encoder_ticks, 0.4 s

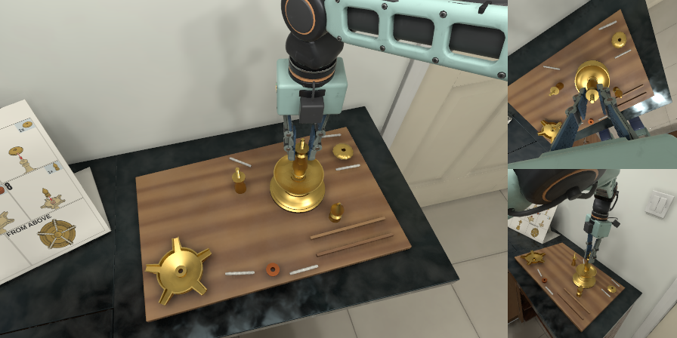R joints 43 52 71 90 -50 75 -136, 563 4 158, 0 0 -100, -16 -99 -1, 24. Torso joints 338. Base. Camera 206 119 657, 55 -4 -83, -14 -99 -5
2534,2638,2853,3069,1478,2899,501,24,338,0,0,2048

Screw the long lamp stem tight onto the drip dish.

2531,2642,2847,3074,1474,2891,504,11,338,0,0,2048
